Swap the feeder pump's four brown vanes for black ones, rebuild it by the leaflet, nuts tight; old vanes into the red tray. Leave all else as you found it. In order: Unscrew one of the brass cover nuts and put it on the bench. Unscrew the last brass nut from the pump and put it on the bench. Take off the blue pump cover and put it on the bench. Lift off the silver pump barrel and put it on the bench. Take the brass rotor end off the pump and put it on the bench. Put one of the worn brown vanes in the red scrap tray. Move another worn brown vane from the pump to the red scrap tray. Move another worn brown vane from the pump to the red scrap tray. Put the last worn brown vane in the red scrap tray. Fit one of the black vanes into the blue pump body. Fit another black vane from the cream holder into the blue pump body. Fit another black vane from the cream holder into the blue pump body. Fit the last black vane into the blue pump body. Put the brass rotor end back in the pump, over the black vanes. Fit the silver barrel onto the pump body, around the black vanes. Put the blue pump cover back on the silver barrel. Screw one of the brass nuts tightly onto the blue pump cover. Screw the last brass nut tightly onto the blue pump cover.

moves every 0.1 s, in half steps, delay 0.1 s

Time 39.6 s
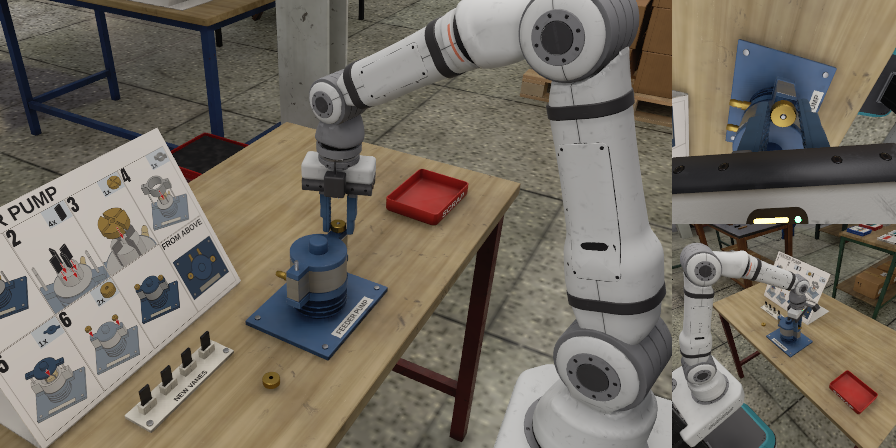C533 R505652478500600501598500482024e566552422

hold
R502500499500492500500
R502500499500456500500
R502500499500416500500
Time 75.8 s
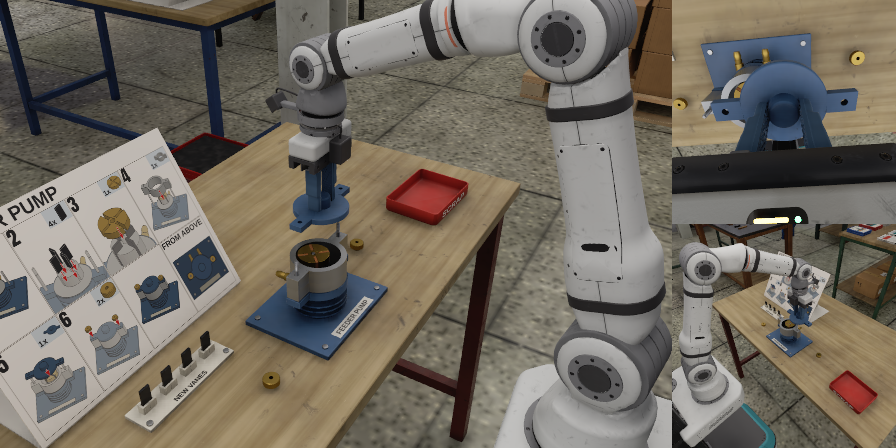C533 R499640484500600500552500585031e563554426

R512516624
R511518626
R512524624
R512540616
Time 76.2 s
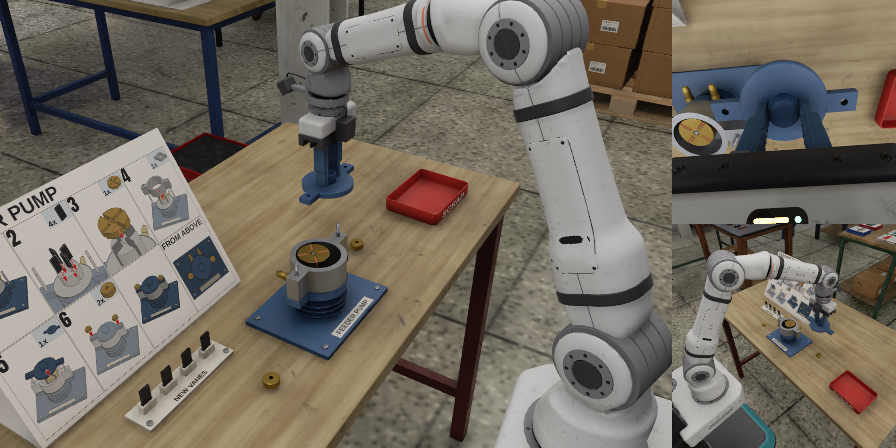C533 R502643510500600500552500585031e557562442

R509562599
R506592563
R503612530
R501612506
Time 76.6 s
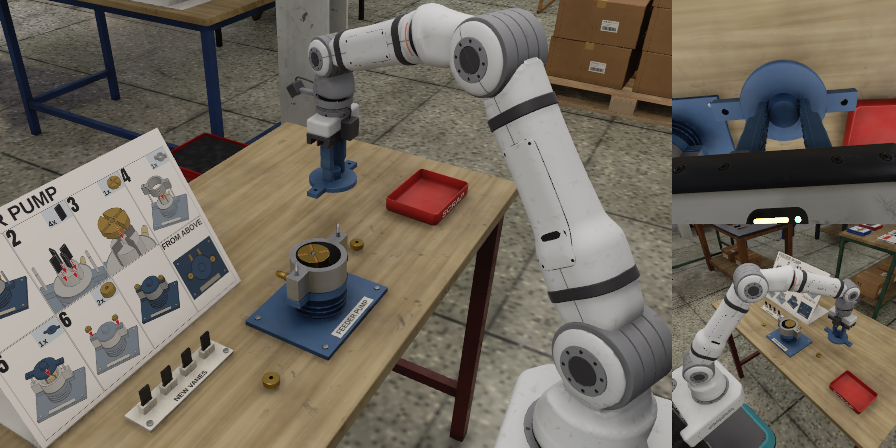C533 R504658527501600500552500585031e552572455

R500598498
R501572496
R500548498
R500528498
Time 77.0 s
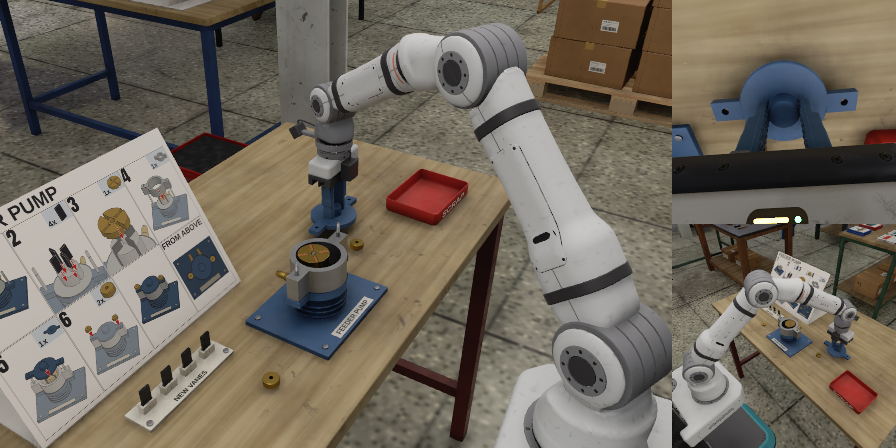C533 R503677527500600501552499585031e550577459

R500514500
R500504498
R500502498
hold
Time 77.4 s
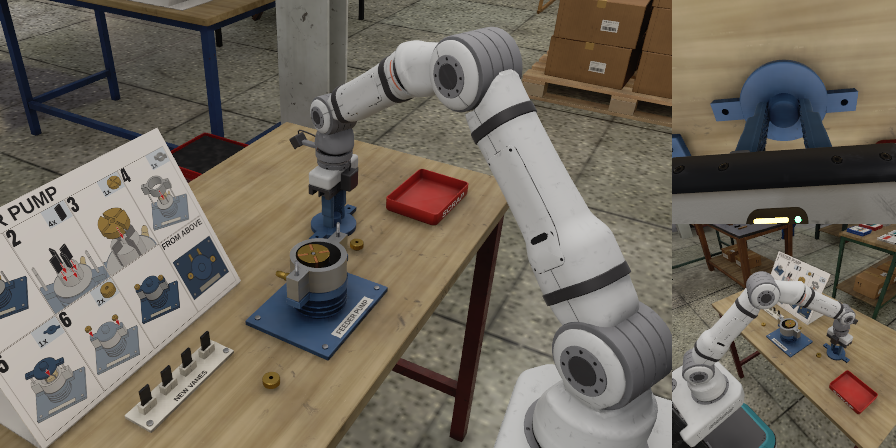C533 R503679527500600501552499585031e549577459

hold
R500504500500500500513
hold
hold
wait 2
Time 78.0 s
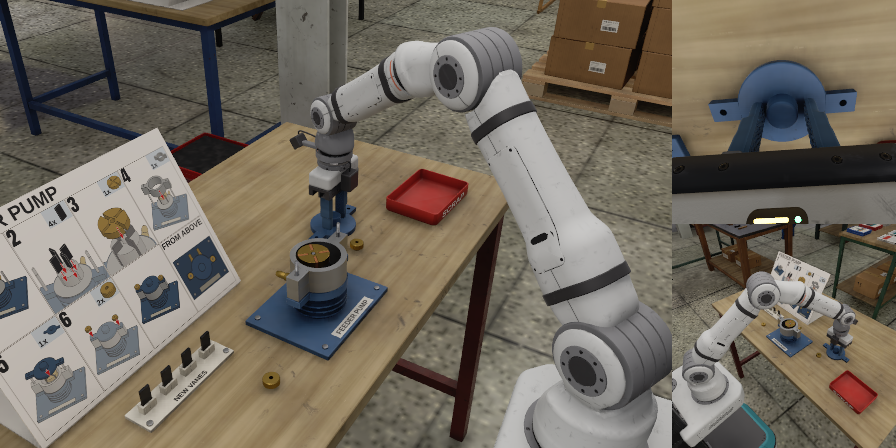C533 R503680527500600501552499585043e549577460

hold
R500486498500498500500
R500460498500494500500
R500426500500480500540
R500396502500460500540
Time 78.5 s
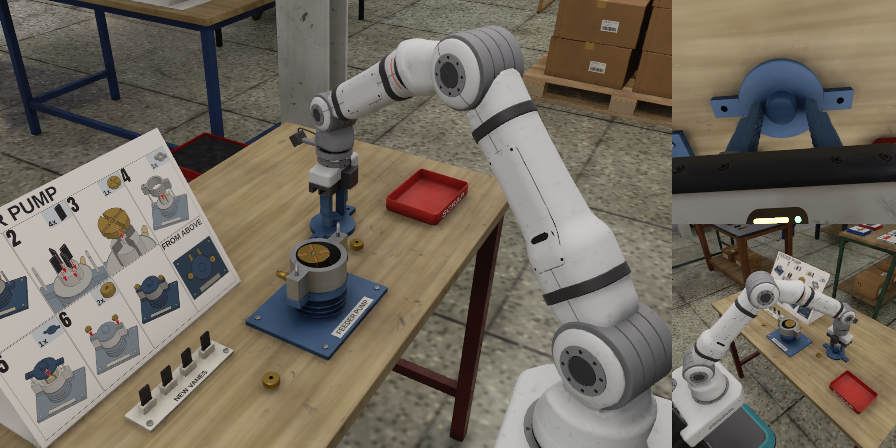C533 R504675527500600501549499587044e551575457

R497382493500444500540
R497376479500436500540
R494398447500436500540
R491434409498436500540
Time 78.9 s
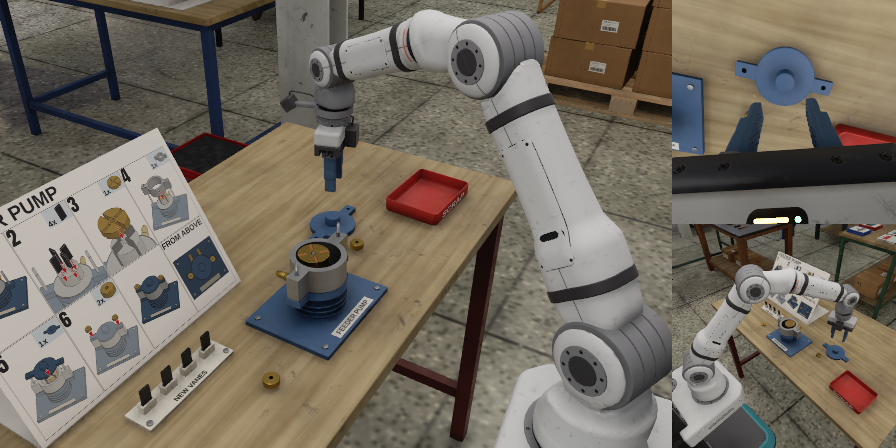C533 R503651524500600501512499599044e555567449

R488468378498436500540
R486486367500436500540
R489494366500436500540
R488496368498436500536
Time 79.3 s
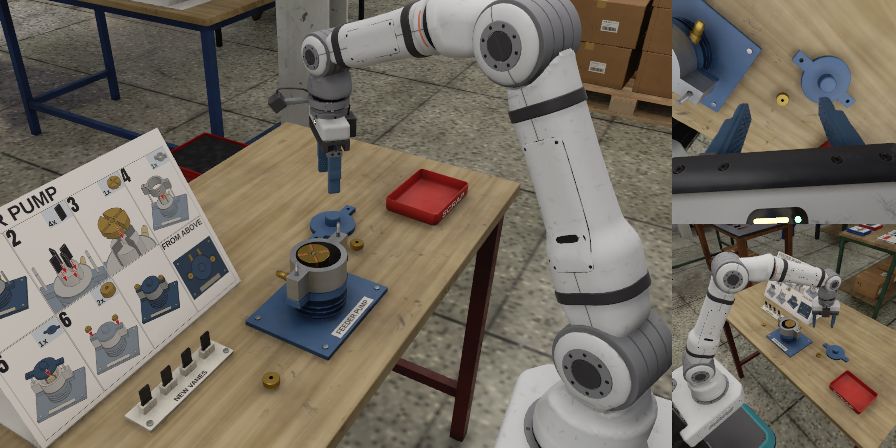C533 R500645500500600501466499594078e560557432

R488500368498436500500
R488508368498436500500
R490528387500440500500
R493552418500448500500
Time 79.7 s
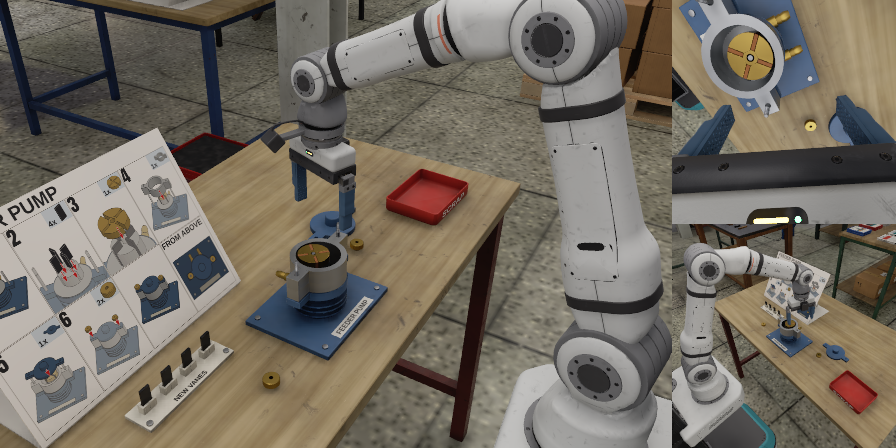C533 R498645473500600501428500569110e566552419

R495566453498462500500
R498562481
R501546496
R502526500
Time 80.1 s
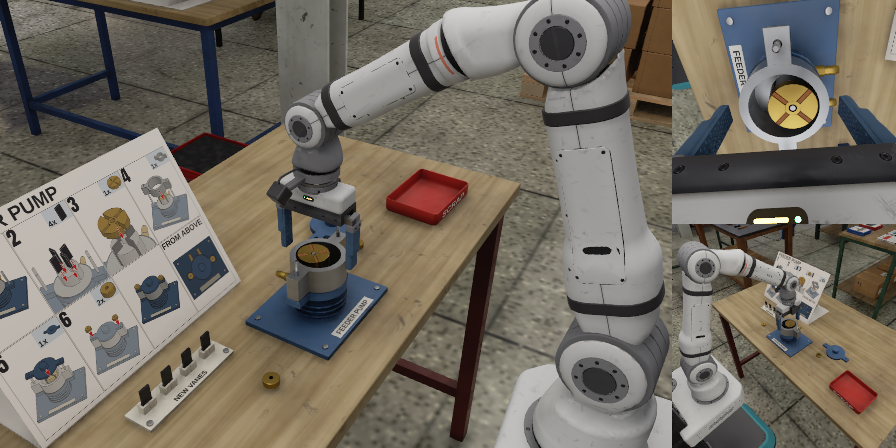C533 R497658464500600501414500552110e562553419

R500510502500500500460
R500502502500500500460
R500500500500500500460
R500500500500500502460
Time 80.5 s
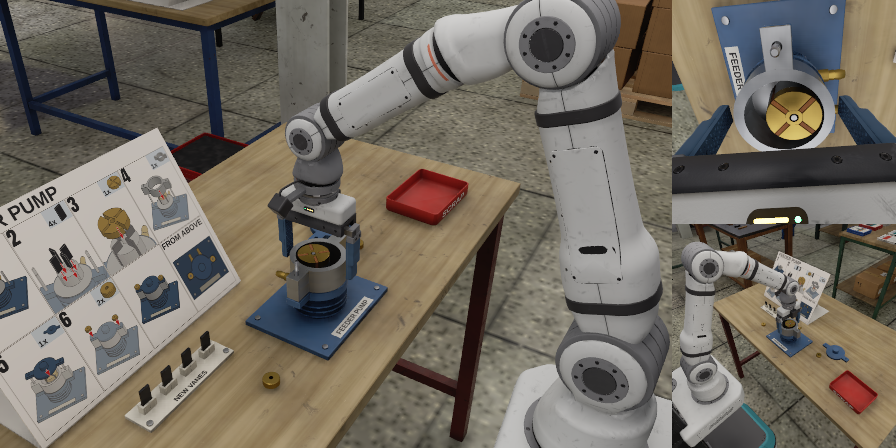C533 R497660465501600500414500552101e562553420

R500500500500500500460
R500500500500500500490
R500500500500500500490
R500500500500500500490
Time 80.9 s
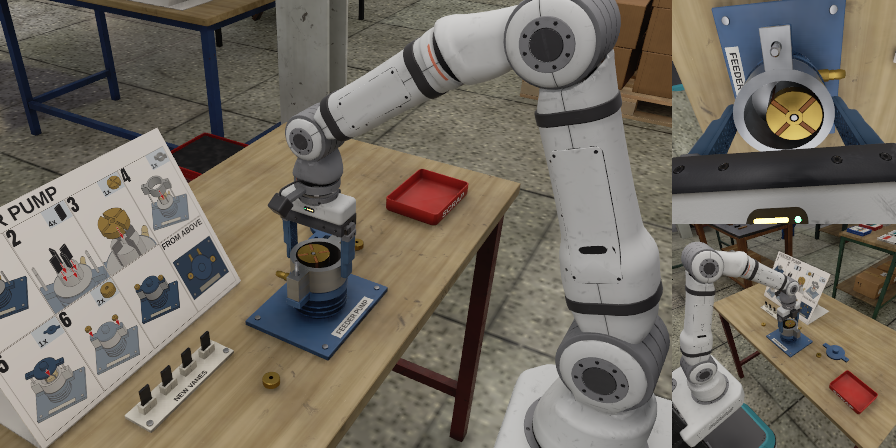C533 R497660465500600500414500552092e562553420

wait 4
R500480500
R500458500
R500444500
R500440500
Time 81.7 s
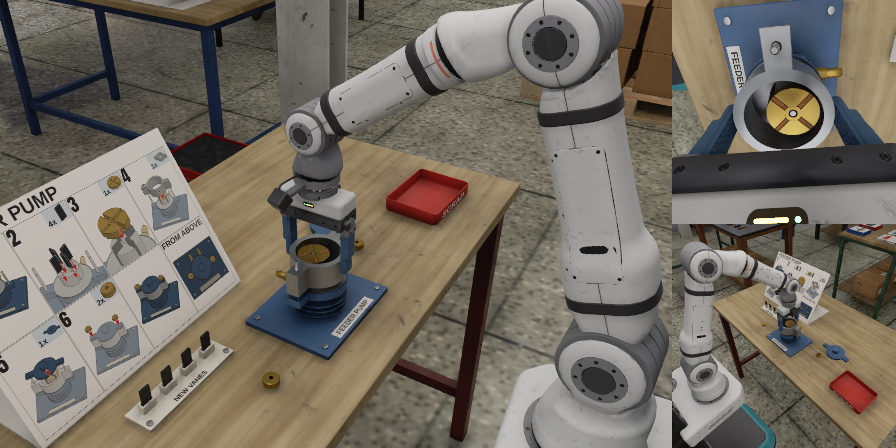C533 R497655465500600500414500552092e564552418

R498442500
R500442500
R507440506
R519436517
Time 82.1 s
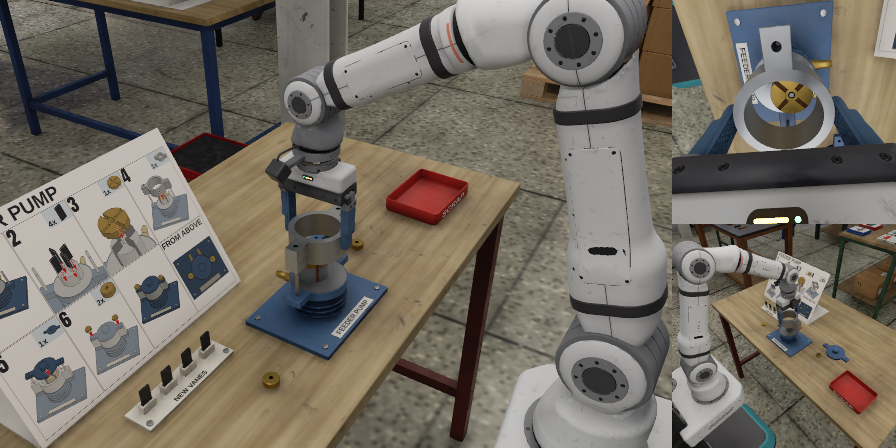C533 R497644465500600500414500552092e568551415

R547450544
R576474569
R595500586
R599516587
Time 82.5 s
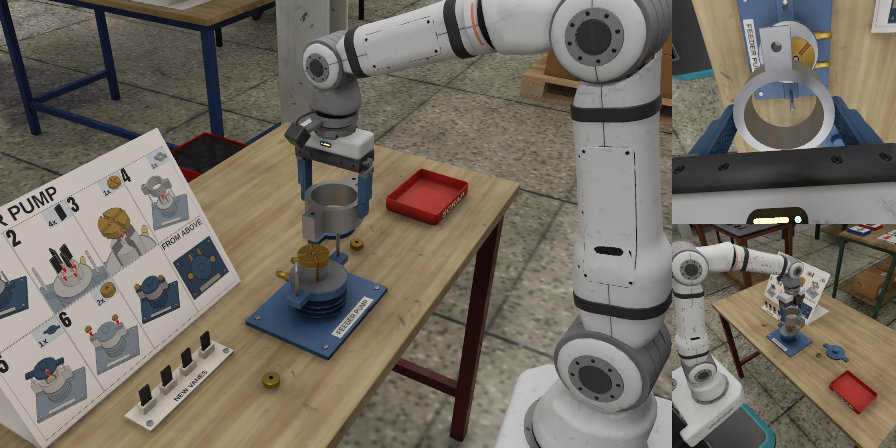C533 R508636475500600500414500552092e574550416

R600524588
R599526587
R595538584
R587556576
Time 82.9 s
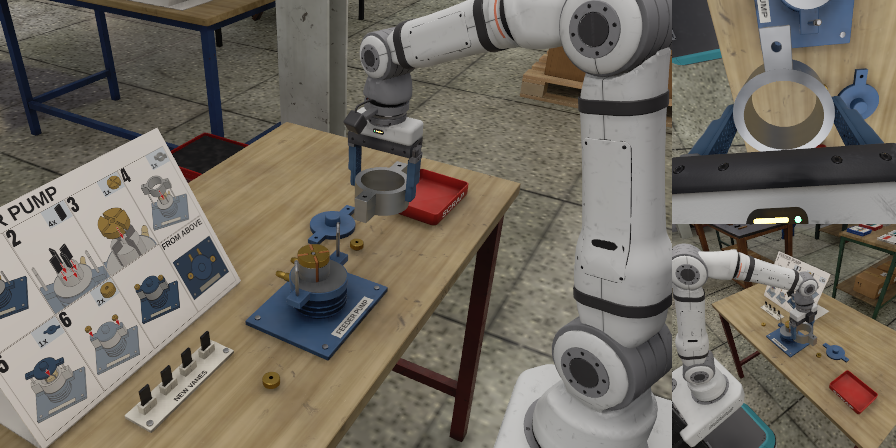C533 R529641493500600500414500552092e577550422

R563588556
R536612531
R514618510
R504608501
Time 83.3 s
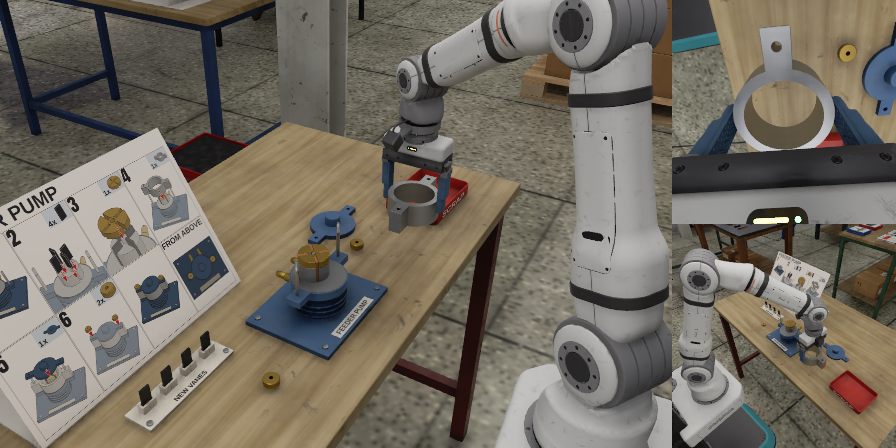C533 R540660503501600500414501552092e574554433

R500584498
R499560498
R500534498
R500516498
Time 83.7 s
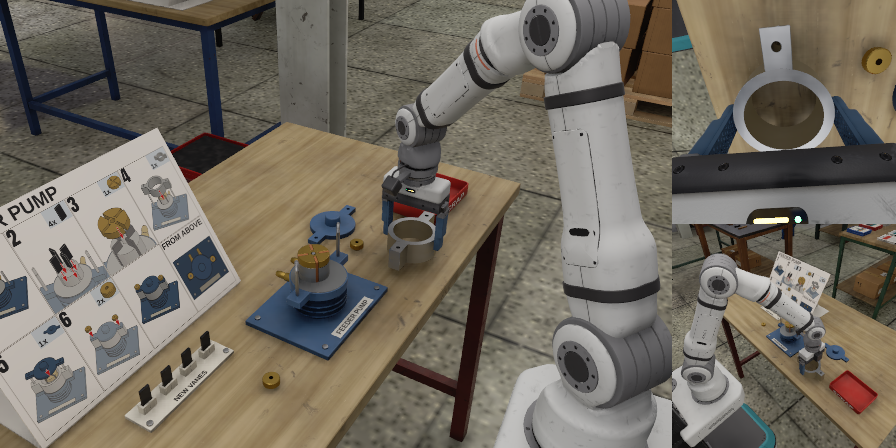C533 R540676503501600500414501552092e570557440

R500506500
hold
hold
R500502500500500500518
hold
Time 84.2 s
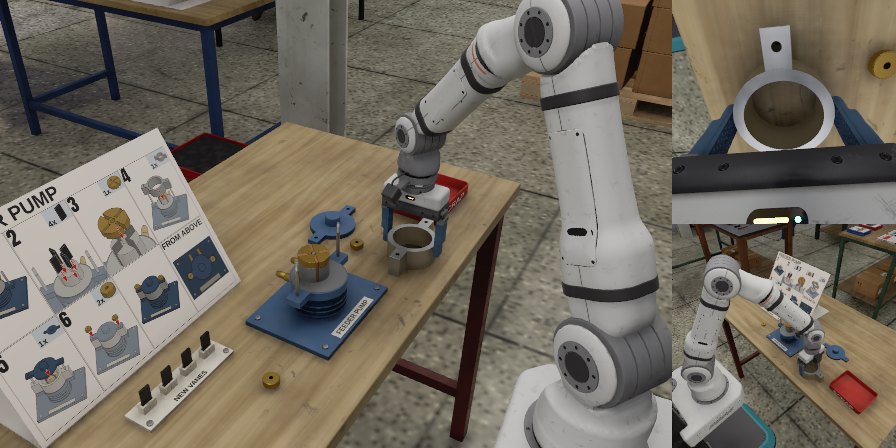C533 R540678503501600500414500552092e570558440

hold
hold
hold
hold
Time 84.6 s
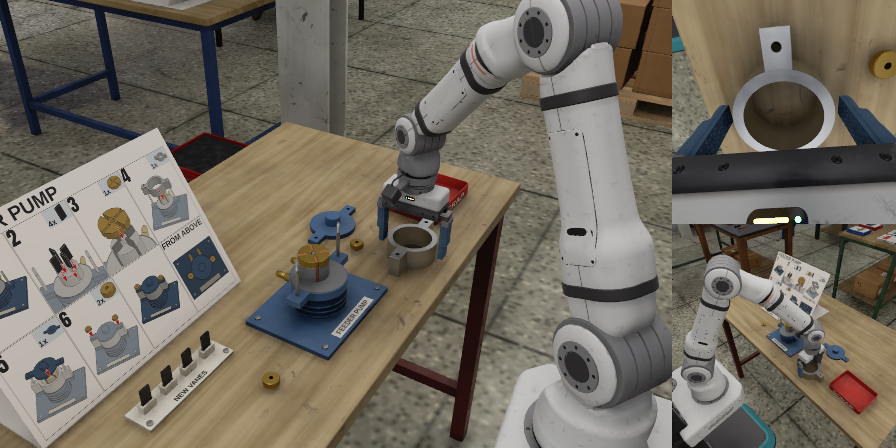C533 R540678503501600500414500552110e570558441

R500486500
R500460500
R495432495500500502460
R485410486500500502460
R462408468500500500460
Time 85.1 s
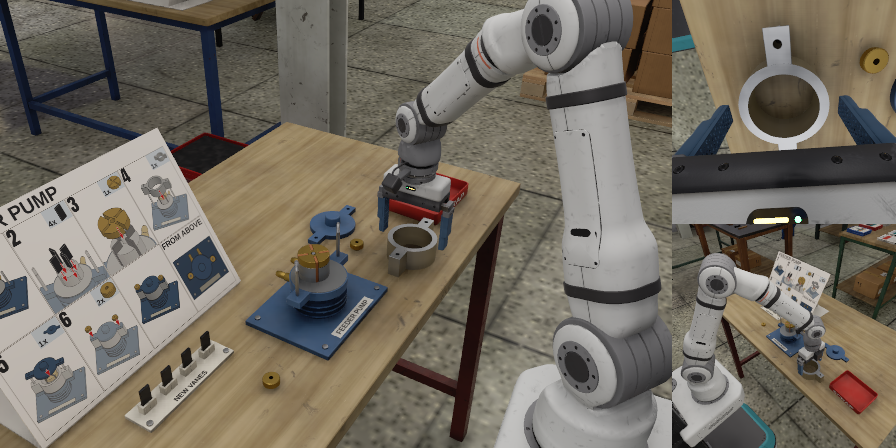C533 R539668502500600500414500552105e573554434

R436418448500500498465
R417432433
R409444425
R405450422
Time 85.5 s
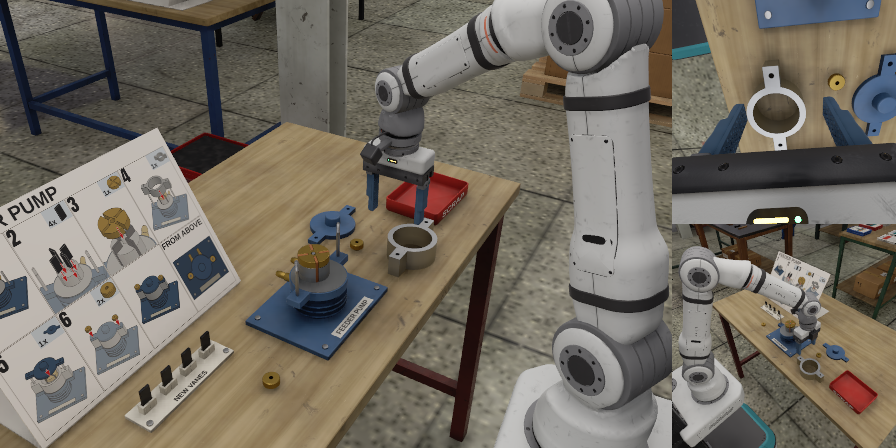C533 R526652491501600501414500552069e573551423

R404452420
R404456422
R402464419
R414500430
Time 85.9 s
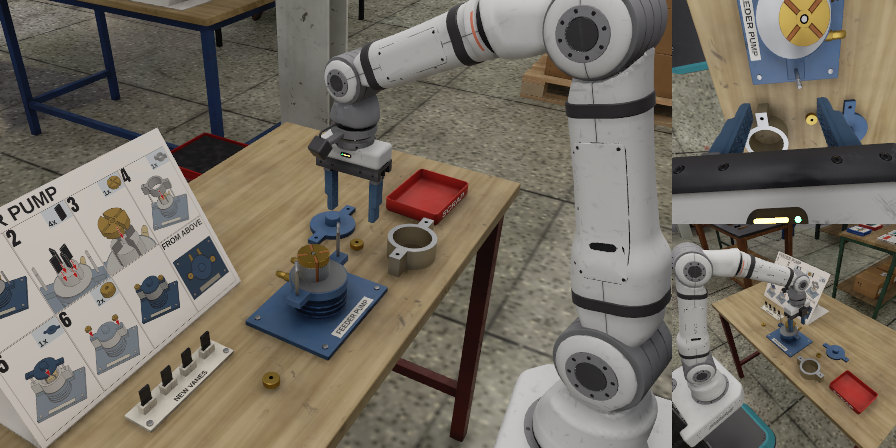C533 R506642475501600501414500552066e570551417

R438550448
R468580472
R488578489
R499554498
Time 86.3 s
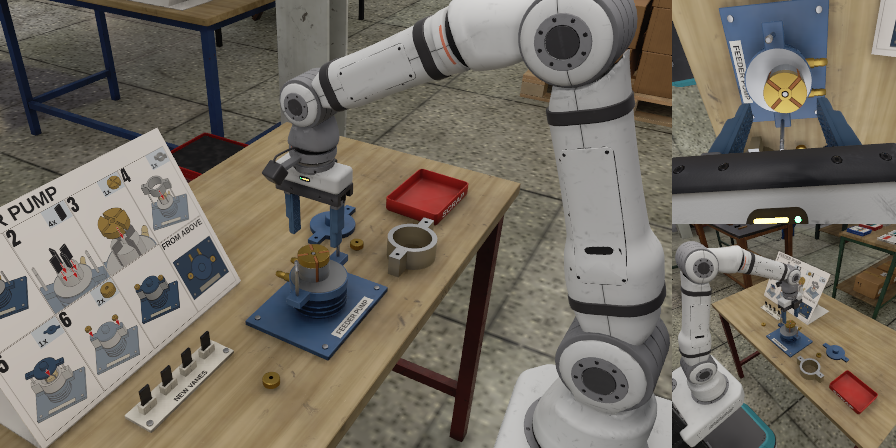C533 R495652466501600501414500552066e563553419

R500530500
R500512500500500502460
R500504500500500500460
R500500500500500500460
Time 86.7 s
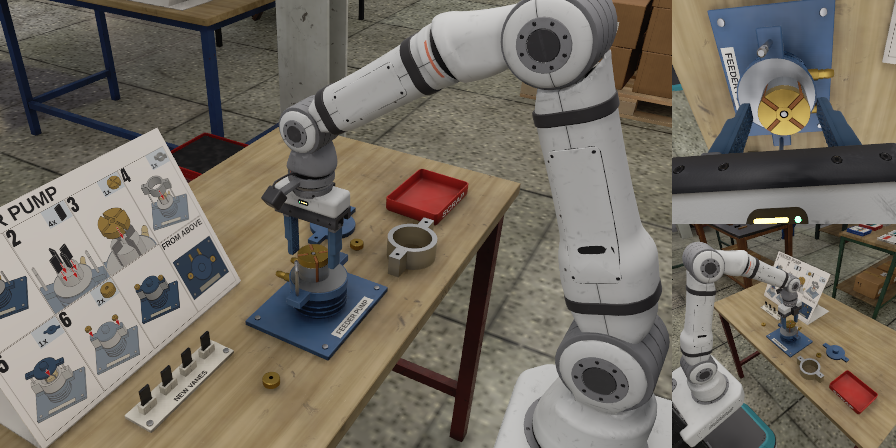C533 R495658466500600500414500552059e561553420

R500500500500500500460
R500500500500500500490
R500500500500500500490
R500500500500500500490
hold
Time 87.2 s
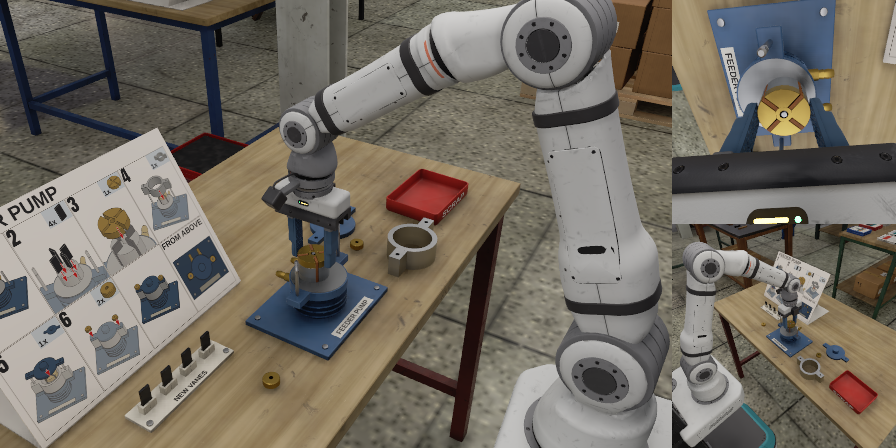C533 R495658466500600500414500552051e561553420

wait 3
R500478502
R496458507
R481452535
R463464567
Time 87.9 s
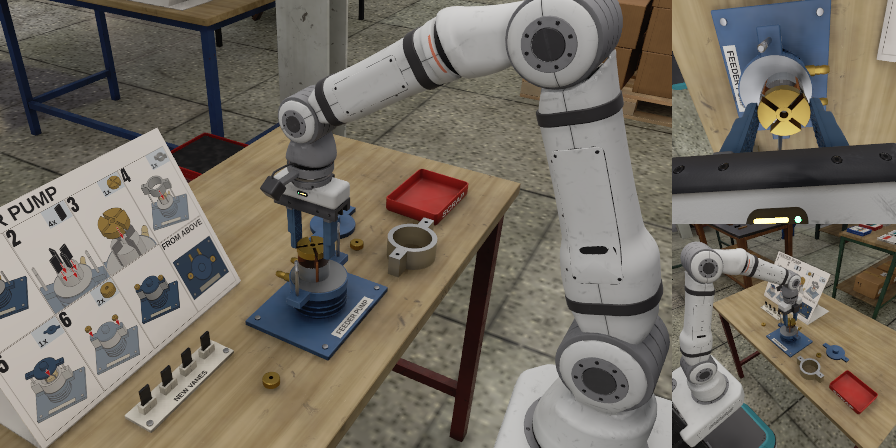C533 R494651468500600501414500552051e562553420

R447490594
R440512607
R439530611
R442542607
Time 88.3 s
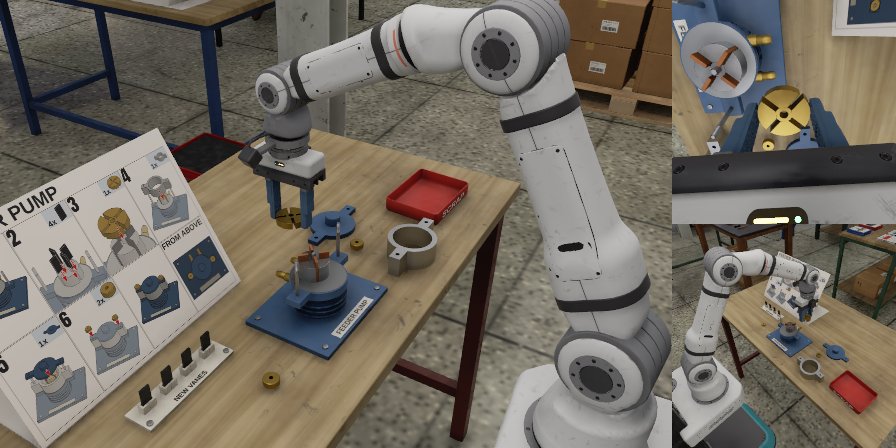C533 R482652489501600500415501552051e549562434

R450564591
R461588571
R478602540
R493600513
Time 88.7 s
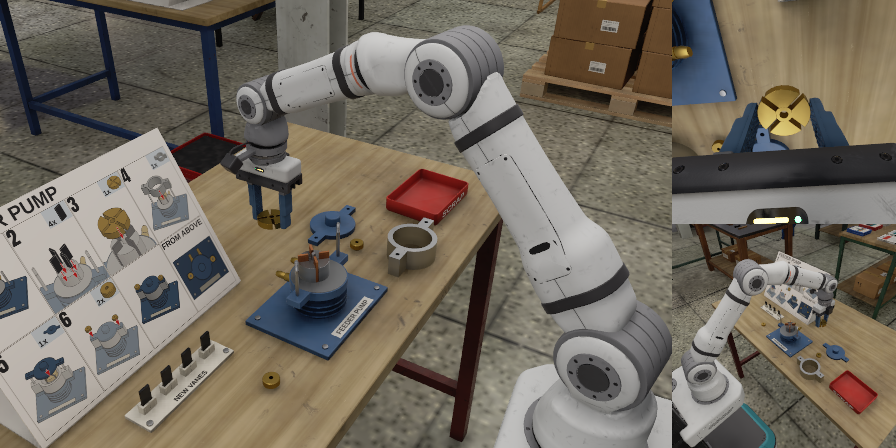C533 R474669504501600500415501552051e538576447

R502578499
R500554498
R500532498
R500518498
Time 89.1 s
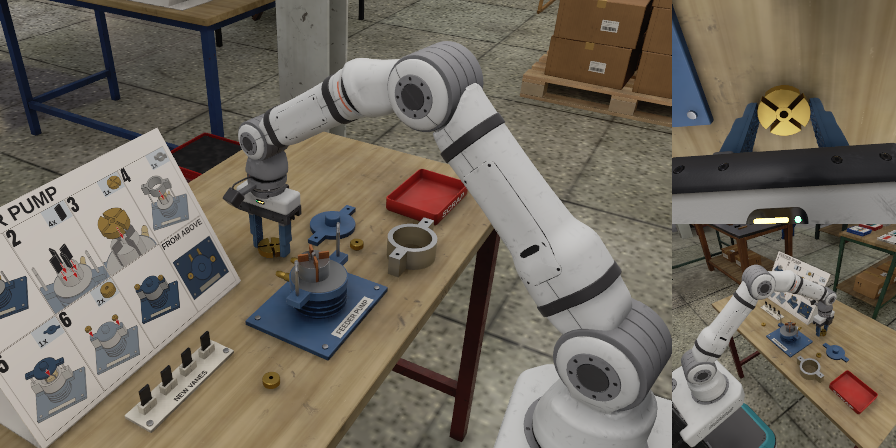C533 R474682504501600500414500552051e535580449

hold
hold
R502506500500500500515
hold
hold
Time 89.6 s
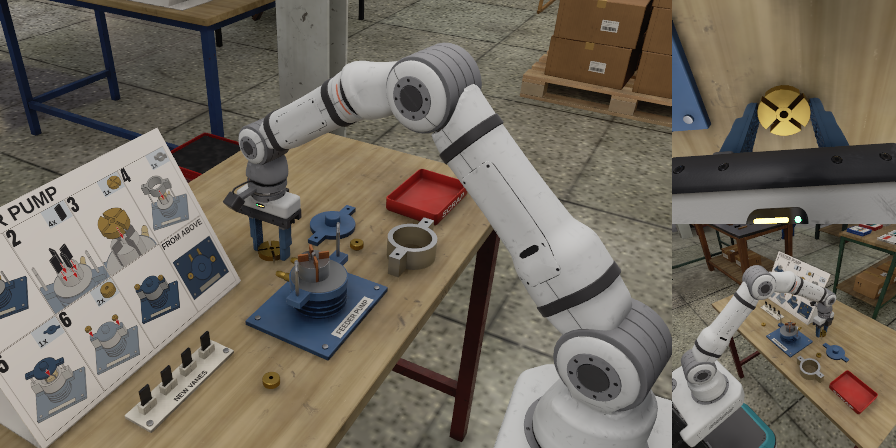C533 R474682504500600500415500552052e535580449

hold
hold
hold
R498500500500502500500
R499478498500514500500
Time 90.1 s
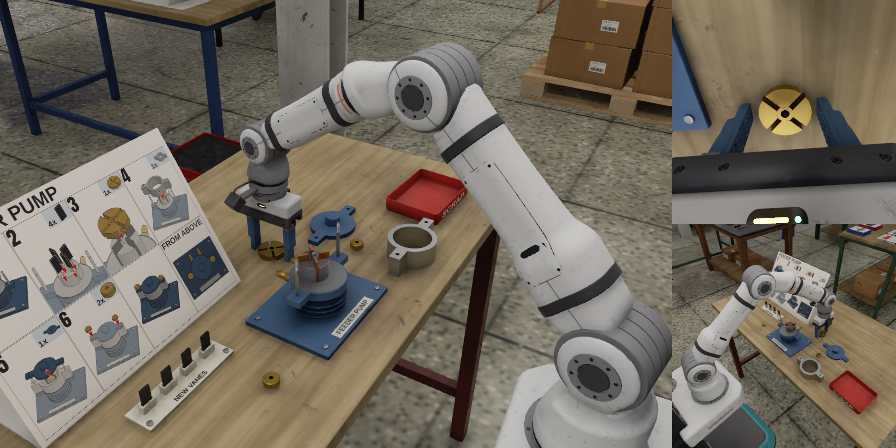C533 R474682504500600501415500552066e535579449

R501450496500530500460
R510426486500554500460
R516422475500574500460
R521428464498584500460
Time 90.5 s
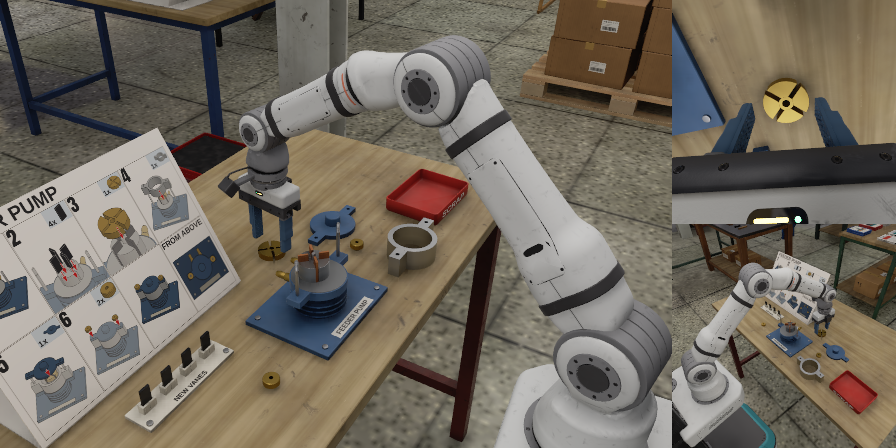C533 R475672502500600501432499573053e539573445

R525434455498584500468
R529438449500584498500
R532440444500586498500
R534444442500586500500
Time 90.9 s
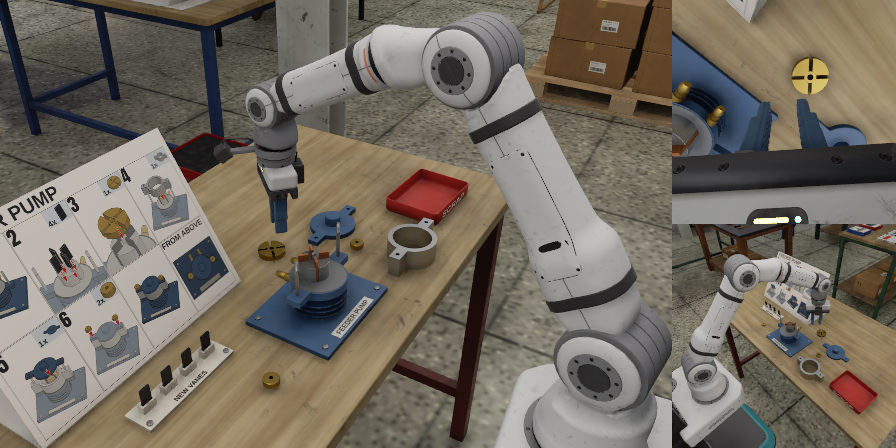C533 R480658493500600501486499599017e547564436

R534444444498586500500
R534444444498586500500
R534448442498586500500
R537462439500586500500
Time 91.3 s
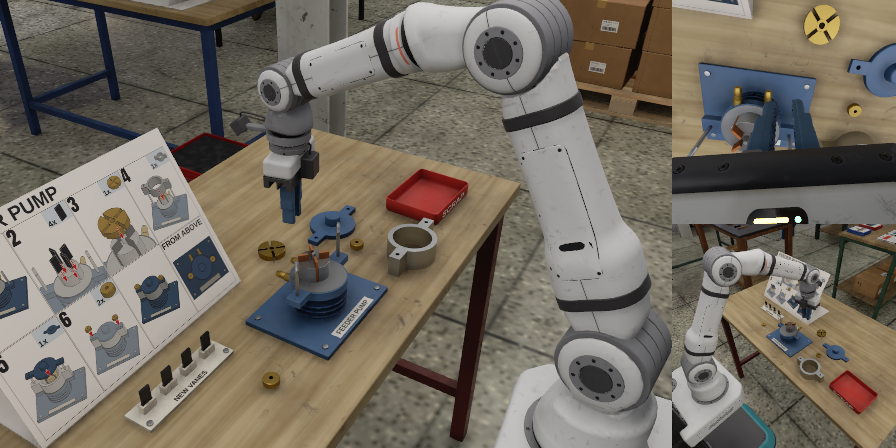C533 R487647481500600501546500589016e557556426

R535480438500586498500
R525522455499586498500
R514558477498582500500
R506570493498562500500
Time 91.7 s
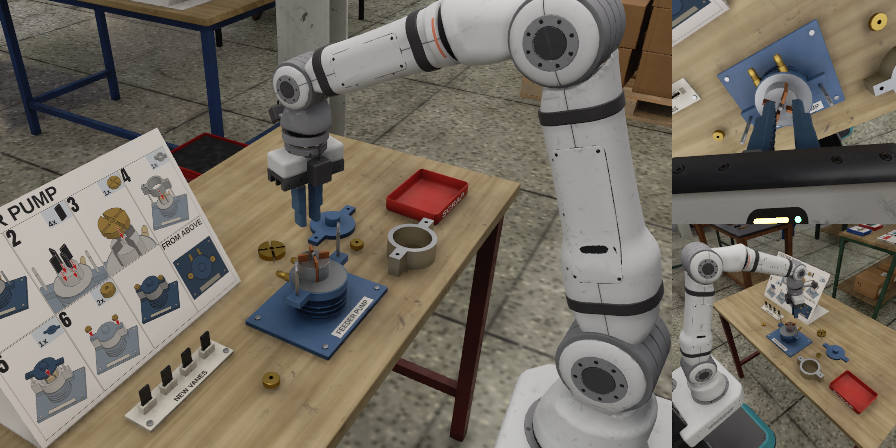C533 R494647470500600501588499547016e562553420

R503558497500538500500
R502538499500518500500
R500520500500506500484
hold
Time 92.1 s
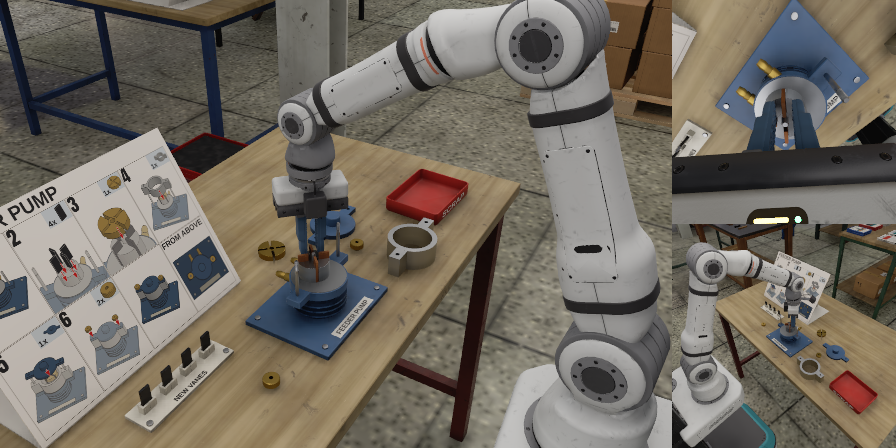C533 R494657470500600500597500524016e559554422

hold
hold
hold
hold
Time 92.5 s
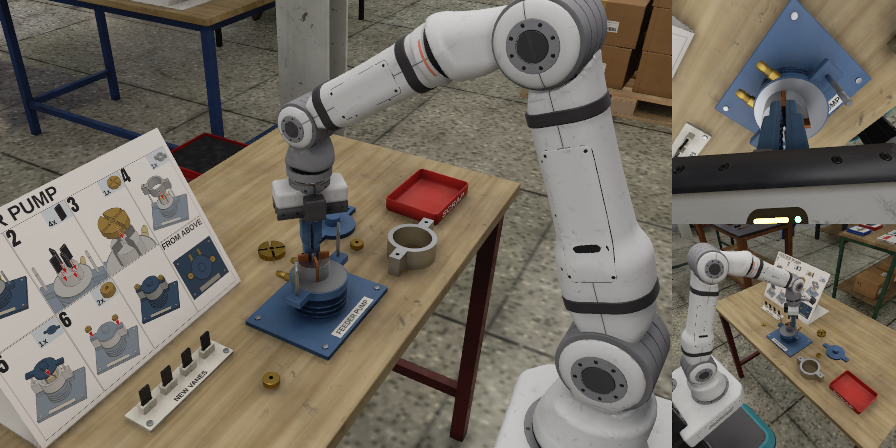C533 R494658470500600500597500524003e559554422

R500476500
R500450500
R500426500500496500500
R503418505500490500500
